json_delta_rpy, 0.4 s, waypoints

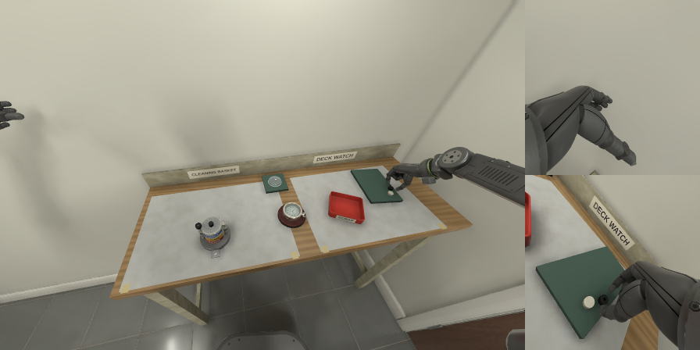R 569 -510 39, 0 0 -100, 94 34 0, 16, tips 12 19 105, 13 59 106, 5 37 62, -8 34 55, -18 33 50. L 500 501 367, 79 -58 -22, -58 -81 3, 81, tips 13 10 103, 18 -89 104, 3 -90 105, -11 -90 102, -24 -88 86. Base. Camera 135 -3 519, 72 -2 -69, -3 -100 0

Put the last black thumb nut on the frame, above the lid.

{"right": {"position": {"x": 0.0, "y": 1.3, "z": -11.8}, "rotation": {"roll": 0.1, "pitch": 0.0, "yaw": 0.0}, "thumb": {"thumb_x": 0.1, "thumb_y": -0.1, "thumb_z": 0.0}, "index": {"index_x": 0.3, "index_y": 0.3, "index_z": 0.0}, "middle": {"middle_x": 0.4, "middle_y": 0.0, "middle_z": -0.4}, "ring": {"ring_x": 0.0, "ring_y": 0.1, "ring_z": -0.8}, "little": {"little_x": 0.1, "little_y": -0.1, "little_z": 0.0}}, "left": {"position": {"x": 0.3, "y": 0.0, "z": -0.2}, "rotation": {"roll": 0.0, "pitch": 0.1, "yaw": 0.0}}}
